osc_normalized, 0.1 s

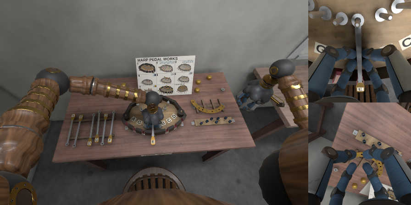R 494 -574 222, 0 0 -100, 31 95 0, 28, tips 0 -24 179, 24 0 179, 0 24 179, -24 0 179. L 477 -28 62, -5 0 -100, 64 -77 -3, 21, tips 0 20 177, 20 -3 177, 2 -21 177, -19 2 177. Base. Head -4 58. Camera 105 -9 935, 52 -4 -85, -8 -100 0

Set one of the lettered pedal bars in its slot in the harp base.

[0.000, 0.000, 0.000, 0.000, 0.000, 0.000, 0.70, 0.000, 0.000, 0.000, 0.000, 0.000, 0.000, 0.000, 0.000, 0.000, 0.000, 0.000, 0.000, 0.001, 0.001, 0.038, 0.000, 0.000, 0.000, 0.70, 0.000, 0.009, 0.002, 0.009, 0.002, 0.002, -0.001, -0.008, 0.002, -0.013, -0.006, 0.002, 0.000, 0.000, 0.000, 0.000, 0.000]
